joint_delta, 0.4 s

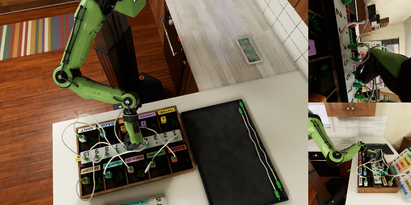R joints -13 57 109 -77 28, 398 -552 1048, -20 -65 -73, 95 -32 3, 1, tips 14 34 124, 17 56 126, 6 45 63, -10 43 56. Torso joints 873. Base. Camera 621 -653 1934, -24 36 -90, 86 52 -2

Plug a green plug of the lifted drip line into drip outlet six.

R495492484518497499t504530486i504469483m500500499r500500500 B500500500
